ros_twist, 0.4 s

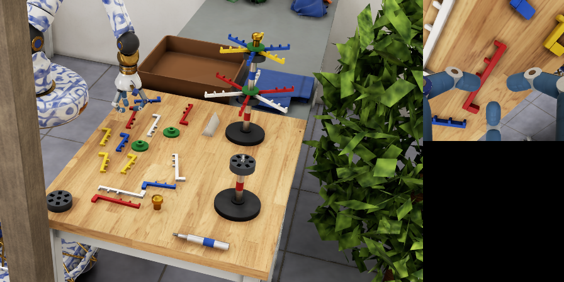R 343 148 55, 0 -1 -100, -99 -13 0, 33, tips 0 -25 132, 21 13 133, -22 12 133. Base. Camera 1036 -1544 1132, -19 82 -55, 96 27 7

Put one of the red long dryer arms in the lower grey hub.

twist: {linear: {x: -0.001, y: 0.006, z: -0.018}, angular: {x: -0.01, y: 0.00, z: -0.01}}
gripper: {position: 0.034}
thumb: {thumb_x: 0.000, thumb_y: 0.000, thumb_z: 0.000}
index: {index_x: 0.000, index_y: 0.000, index_z: 0.000}
middle: {middle_x: 0.000, middle_y: 0.000, middle_z: 0.000}
cmd_vel: {linear: {x: 0.000, y: 0.000}, angular: {z: 0.000}}
